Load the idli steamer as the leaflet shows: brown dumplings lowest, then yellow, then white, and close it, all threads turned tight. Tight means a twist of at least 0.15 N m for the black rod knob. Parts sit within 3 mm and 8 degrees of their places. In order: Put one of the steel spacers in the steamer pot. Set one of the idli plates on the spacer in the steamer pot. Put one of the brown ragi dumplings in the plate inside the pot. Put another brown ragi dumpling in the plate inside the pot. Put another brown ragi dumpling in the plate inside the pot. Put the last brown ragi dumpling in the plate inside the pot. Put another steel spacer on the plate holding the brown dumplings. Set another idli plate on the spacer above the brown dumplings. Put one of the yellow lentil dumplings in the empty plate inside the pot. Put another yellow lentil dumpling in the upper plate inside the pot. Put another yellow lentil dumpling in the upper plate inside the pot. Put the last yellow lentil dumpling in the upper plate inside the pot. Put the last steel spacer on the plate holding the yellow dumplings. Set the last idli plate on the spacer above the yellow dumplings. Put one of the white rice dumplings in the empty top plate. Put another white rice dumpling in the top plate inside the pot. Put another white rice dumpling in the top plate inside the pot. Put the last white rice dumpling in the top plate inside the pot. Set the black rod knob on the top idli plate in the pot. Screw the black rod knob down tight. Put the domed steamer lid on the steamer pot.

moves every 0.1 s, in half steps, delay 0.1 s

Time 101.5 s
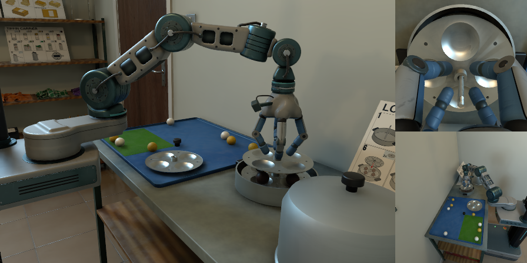C517 R554573458500600500516500599044t500469657i531500657m500532657r469500657e485499472

R495410514500500494500
R487422545502500494500
R483450573502498496500
R478480594500500500500
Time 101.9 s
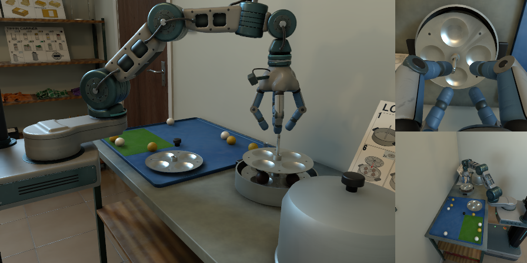C517 R553557464504600500516499599044t500468657i531500657m500532657r469500657e480492474

R477504602500500504500
R477520604500500506500e486508555
R477528602500500506500
R475530602500500506500
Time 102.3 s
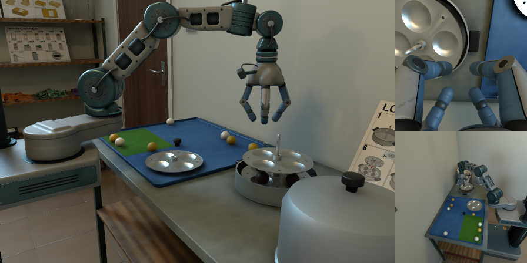C517 R548558485502600500516500599044t500468657i531500657m500532657r469500657e475490485

R476532600
R476536598
R476536600
R474536600
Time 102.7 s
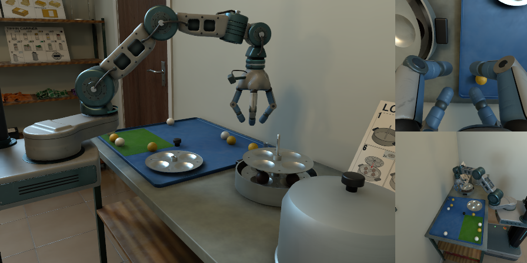C517 R543565506500600500517500599044t500468657i531500657m500532657r469500657e472492495

R476536598
R476538598
R476538598e493528551
R476540596
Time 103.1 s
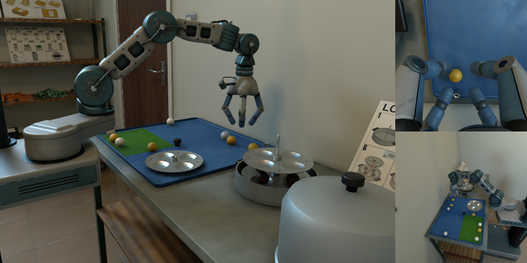C517 R537573527500600500516500599044t500468657i531500657m500532657r469500657e470494505

R480538588500500500500
R483536575
R486534559
R489528543
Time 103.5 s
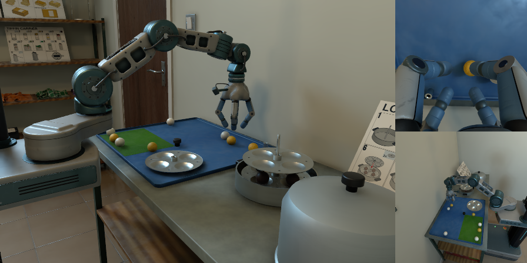C517 R533581544499600500517501599044t500468657i531500657m500532657r469500657e469501515

R494520524
R499510510
hold
hold
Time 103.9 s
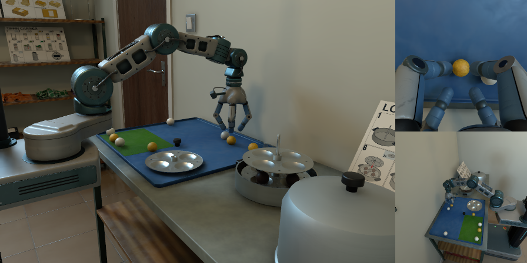C517 R532585549500600500516500599044t500468657i531500657m500532657r469500657e469503518

hold
R502516498
R502534498
R502546498
R502546498
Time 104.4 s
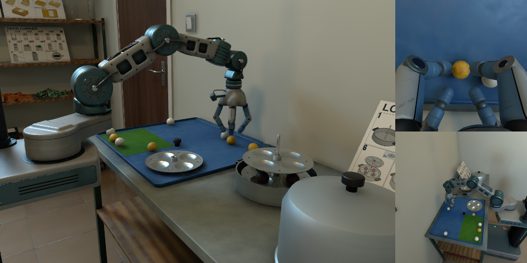C517 R532588549500600500516500599044t500468657i531500657m500532657r469500657e470504518

R500538500
R500526500
R500514500
hold
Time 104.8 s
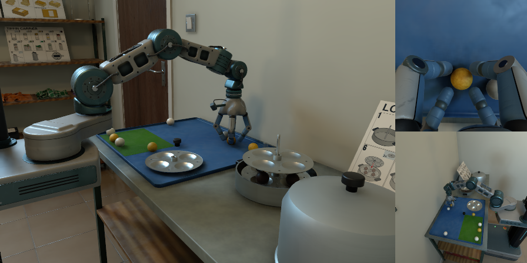C517 R532596549499600500516500599044t500468657i531500657m500532657r469500657e471507519

R500500500
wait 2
Rt500504500i495500500m500496500r504500500
hold
Rt500504500i495500500m500496500r504500500
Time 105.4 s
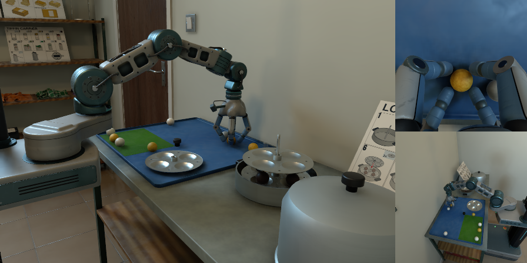C517 R532597549500600500516500599041t500470657i529500658m500530657r470500657e471508519

Rt500504500i495500500m500496500r504500500
Rt500504500i495500500m500496500r504500500
Rt500504500i499500500m500496500r504500500
Rt500501499i496500498m500497499r503500499
Rt500503498i492500496m500494497r506500497
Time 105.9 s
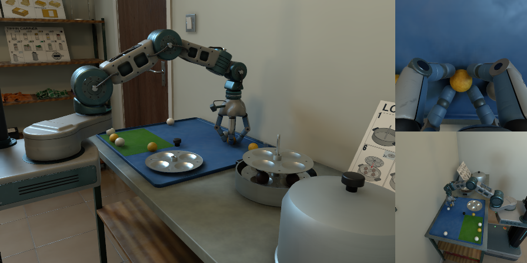C517 R532597549500600500516500599034t500474658i526500658m500527658r473500658e471508519

Rt500502499i493500497m500495498r505500498
Ri495500498m500497498r504500498
R502490494
R503472484
